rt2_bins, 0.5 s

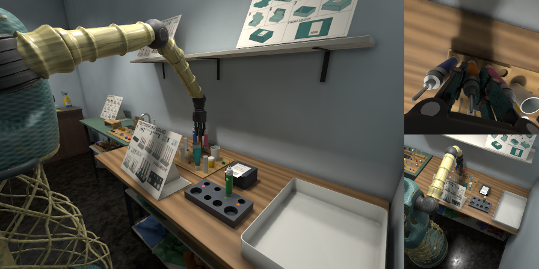R 927 -137 928, 1 0 -100, -11 -99 0, 25. Base. Camera 7 -945 1335, 72 62 -32, 65 -76 -2

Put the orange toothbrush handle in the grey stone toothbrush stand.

0 108 115 190 128 128 128 254 128 128 128
